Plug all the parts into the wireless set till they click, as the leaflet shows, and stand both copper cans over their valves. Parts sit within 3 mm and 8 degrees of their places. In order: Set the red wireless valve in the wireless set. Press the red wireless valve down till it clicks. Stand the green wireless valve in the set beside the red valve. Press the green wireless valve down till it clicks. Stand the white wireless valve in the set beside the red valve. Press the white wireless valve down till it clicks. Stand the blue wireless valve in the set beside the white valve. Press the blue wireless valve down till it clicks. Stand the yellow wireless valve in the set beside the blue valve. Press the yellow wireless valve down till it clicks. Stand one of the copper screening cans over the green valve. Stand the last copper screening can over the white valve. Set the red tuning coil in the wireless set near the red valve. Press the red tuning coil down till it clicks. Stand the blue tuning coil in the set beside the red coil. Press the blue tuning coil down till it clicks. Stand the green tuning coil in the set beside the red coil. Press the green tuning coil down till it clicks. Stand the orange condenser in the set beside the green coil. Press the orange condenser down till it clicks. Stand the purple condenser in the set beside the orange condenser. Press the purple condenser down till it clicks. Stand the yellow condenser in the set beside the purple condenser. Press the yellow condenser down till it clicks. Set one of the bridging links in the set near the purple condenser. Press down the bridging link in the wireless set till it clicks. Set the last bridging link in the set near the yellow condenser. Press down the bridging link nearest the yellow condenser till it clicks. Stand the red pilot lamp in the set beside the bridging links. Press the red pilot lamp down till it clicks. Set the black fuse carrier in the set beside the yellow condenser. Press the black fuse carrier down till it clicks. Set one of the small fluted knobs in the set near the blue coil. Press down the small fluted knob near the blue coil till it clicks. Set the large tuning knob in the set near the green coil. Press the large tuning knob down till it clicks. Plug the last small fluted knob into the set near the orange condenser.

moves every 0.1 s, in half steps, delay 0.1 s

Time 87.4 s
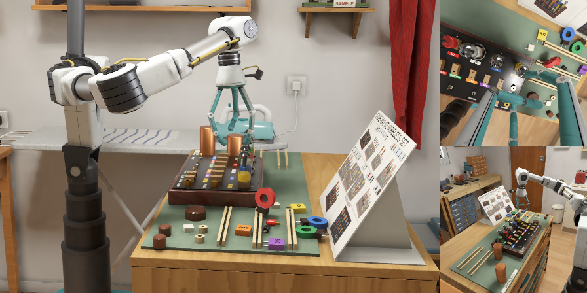C514 R511589632509599493475495403067t500553655i529517700m471516700e444546579

hold
R498500504500500500500
hold
hold
R495506504
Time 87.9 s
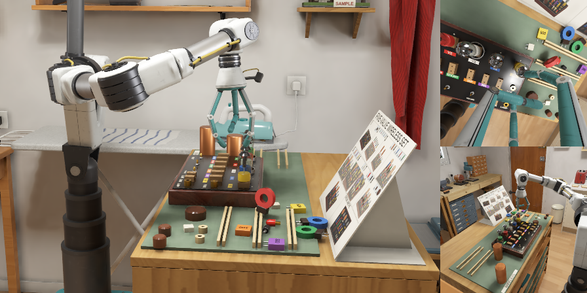C514 R511590632509599491476494403067t500553655i529517700m471516700e444545580

R495512504
R495514504
R497512502
R497512502
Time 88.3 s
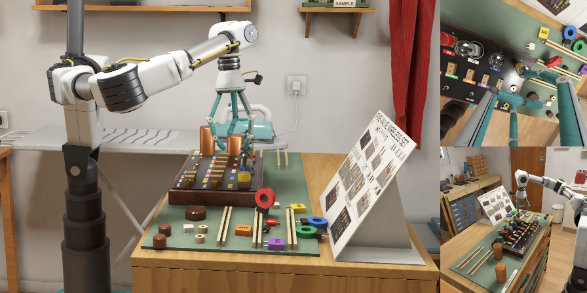C514 R511592632509599492476494403067t500553655i529517700m471516700e444546579

R497514502
R497514502
R498518501
R498522501i499500502
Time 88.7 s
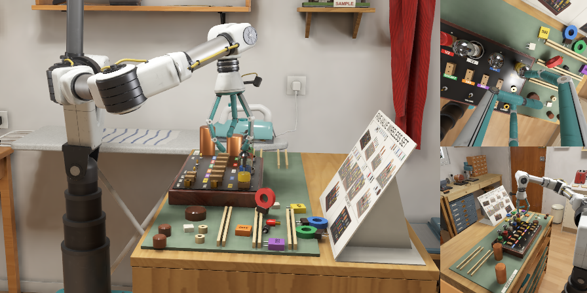C514 R511593632510599491476494403067t500553655i529517698m471516700e444546579

R498524501i499500503
R498528501i499499505
R498530501
Ri497496505
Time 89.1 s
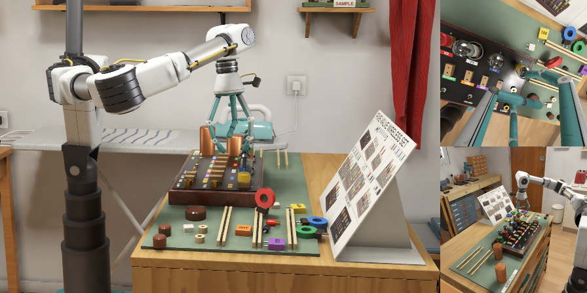C514 R511594632511599490476493403067t500553655i529518698m471516700e443547579

R499532498i497495505
Ri497493505
Ri497492505
Ri498491504
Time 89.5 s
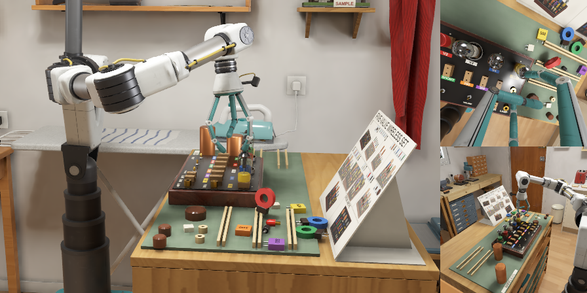C514 R511594632513599489476492403067t500553655i529517700m471516700e443547579

Ri498491503
R500524500i499492501
R500506500i499492500
R500484503i500493500e502486503
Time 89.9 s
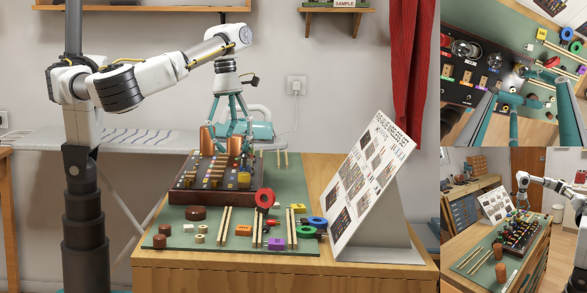C514 R511594632513599489475492403066t500553655i529516700m471516700e443547579

R499458508506498508500i500495499e500468503
R496444525504496505500i501497499e507452510
R488446548502494503500i500505499e510448517
R482462582502490503500i500506500e527456527
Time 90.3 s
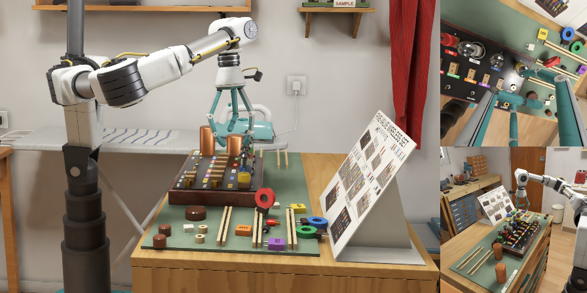C514 R511588633509599491477493403065t500553655i529511699m471516700e444543580

R479478611501486504500e541454540
R477488635501482504500e556458553
R473494650501480504500e564460565
R471498659501476504500
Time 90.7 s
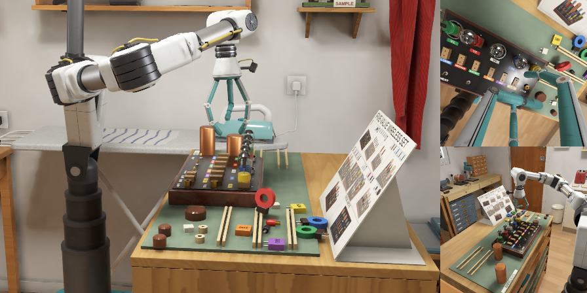C514 R508585651508599492485493401066t500553655i528516699m471516700e451535586

R471502661502474506500
R471504661504474505500
R471506661504474505500
R471506661504472505500e569490603
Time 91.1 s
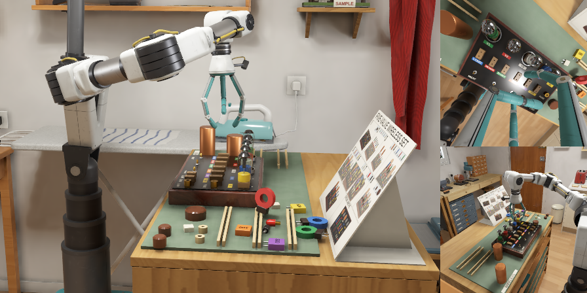C514 R504585677506600494499494400066t500553655i528516699m471516700e463530600

R471506661504472505500
R473508660504472505500
R471508661504472505500
R471510661504472505500
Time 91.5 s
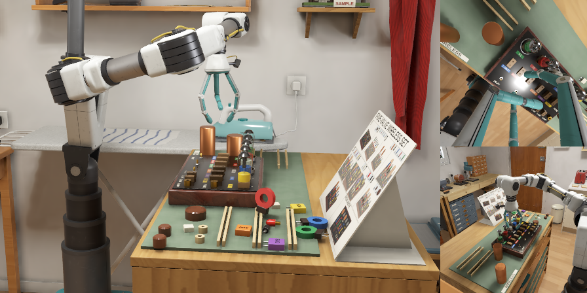C514 R500587702504600496514495401066t500553655i528516699m471516700e475528619

R471510661504472505500
R471510661504474502500
R473512660504474502500
R471514659504476502500
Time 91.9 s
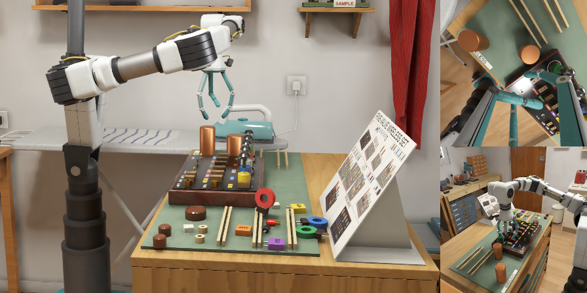C514 R495588729502600498530497405066t500553655i528516699m471516700e483528641

R472516653504480502500e508504635
R475518639504482502500
R478520617503486500500
R483526586503490500500
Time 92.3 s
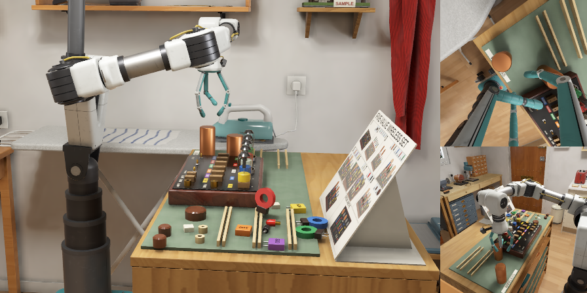C514 R492591753500600499541499409066t500553655i528516699m471516700e485529663

R489536553
R493536525
hold
hold
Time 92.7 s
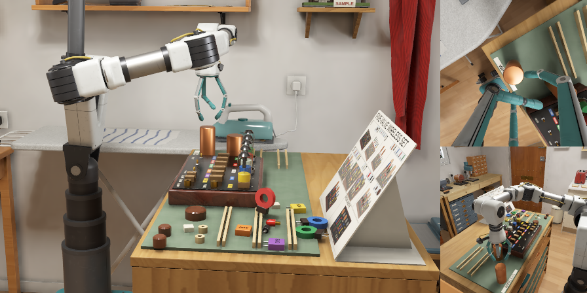C514 R490597761500600500543500410066t500553655i528516699m471516700e485531673

hold
hold
R498500501500498500500
hold
Rt500479522i506504500m494504500
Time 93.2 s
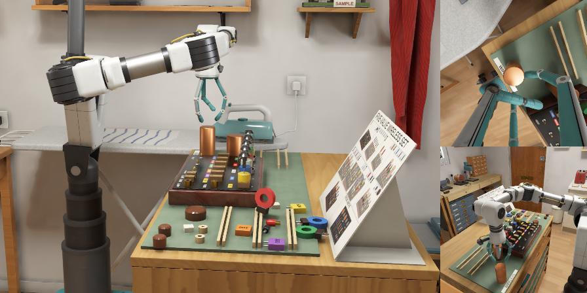C514 R490597761500600500544500410066t500553655i528516699m471516700e485532673

R498498501t500477523
Rt500476522m495503500
Rt500472519
Rt500471517
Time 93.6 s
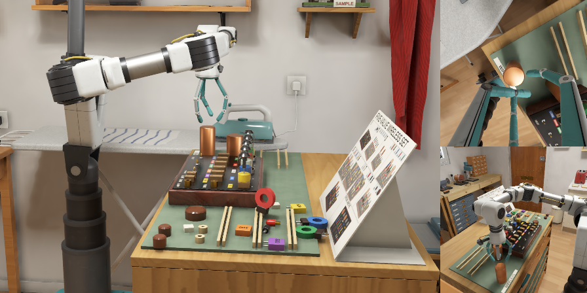C514 R490598761500600500544500410060t500531678i534520699m466520700e485532673

Rt500471514
Rt500475508
Rt500477505
Rt500479503
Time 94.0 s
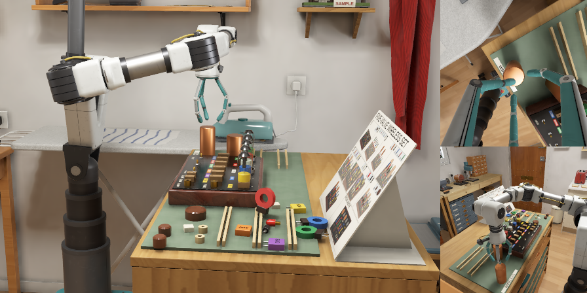C514 R490597761500600500544500410043t500494697i534520699m466520700e485532673

Rt500479501
Rt500480500
hold
hold
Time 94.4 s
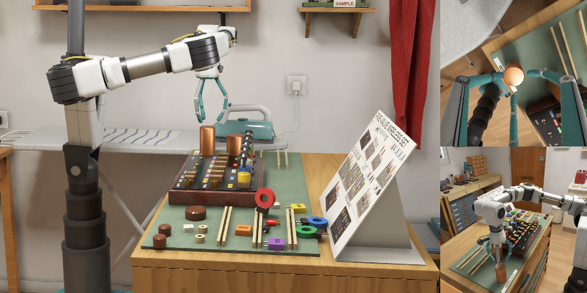C514 R490597761500600500544500410062t500466700i534520699m466520700e485532673

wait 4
R497500500
hold
hold
R498498501
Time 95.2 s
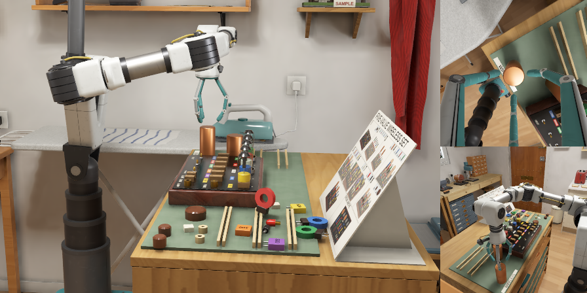C514 R490598761500600500544500410066t500460700i534520699m466520700e485532673

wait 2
R500506503
R498514504
R498526504
R498536504
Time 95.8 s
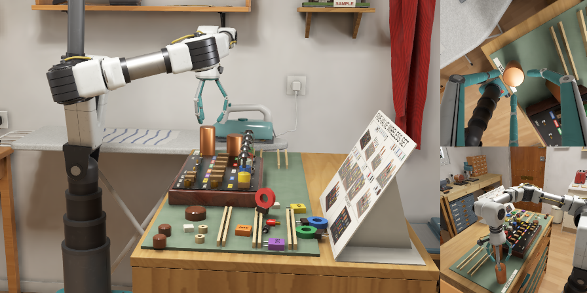C514 R490599761500600500544500410066t500460700i534520699m466520700e485533673

R500542503
R498544501
R498538501
R498530501
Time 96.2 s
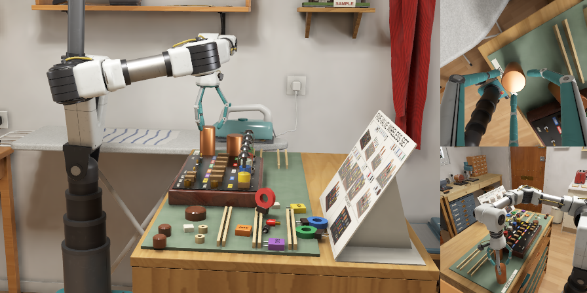C514 R490606762500600500544500410066t500460700i534520699m466520700e486536673

hold
hold
R497502502
hold
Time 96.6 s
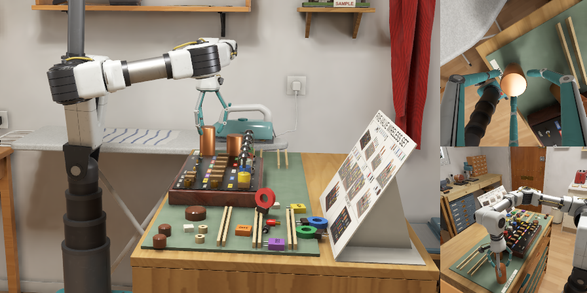C514 R490609762500600500544500410066t500460700i534520699m466520700e486538673

hold
R498498501
Rt500520500i483490501m519489500
Rt500517502i484491503m517490502
Rt500517501i484491501m517490501
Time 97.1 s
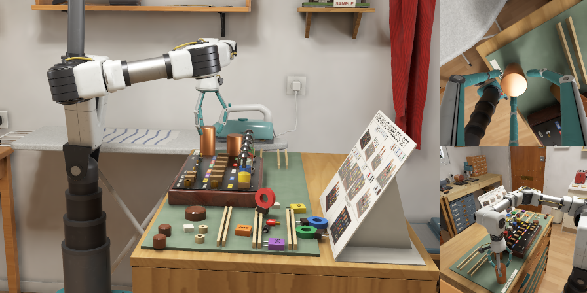C514 R490609762500600500544500410059t500464700i531518699m469518700e486538673

Rt500519500i481489500m519488499
Rt500523498i478487497m521486497
Rt500522497m521486496
Rt500520496i479485495m522485495
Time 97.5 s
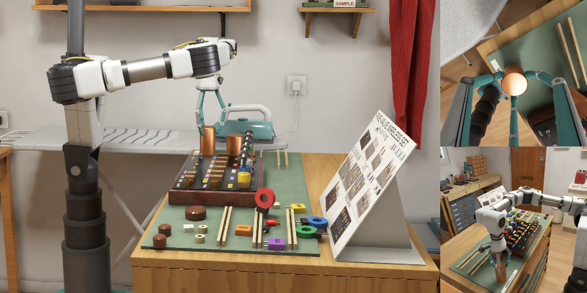C514 R490608762500600500544500410051t500470704i528518705m472517704e486538673

Ri479483495
hold
hold
R498486501
